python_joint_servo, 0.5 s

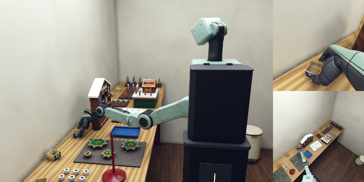R joints -68 56 41 3 -47 45, 367 839 885, -32 48 -82, 84 55 0, 31, tips 19 21 149, 20 91 150, 8 53 82, -13 49 73. Torso joints 545. Base. Camera -1072 160 1611, 95 17 -28, 17 -98 -2
arm.servo_j([-1.182, 0.971, 0.710, 0.053, -0.821, 0.793])
arm.gripper.move(0.031)
arm.move_thumb(0.019, 0.021, 0.149)
arm.move_index(0.020, 0.091, 0.150)
arm.move_middle(0.008, 0.053, 0.082)
arm.move_ring(-0.013, 0.049, 0.073)
torso.move(0.545)
base.move(0.000, 0.000, 0.000)

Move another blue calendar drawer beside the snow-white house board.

arm.servo_j([-1.183, 0.972, 0.769, 0.050, -0.881, 0.798])
arm.gripper.move(0.017)
arm.move_thumb(0.021, 0.037, 0.146)
arm.move_index(0.022, 0.076, 0.148)
arm.move_middle(0.008, 0.054, 0.076)
arm.move_ring(-0.013, 0.050, 0.069)
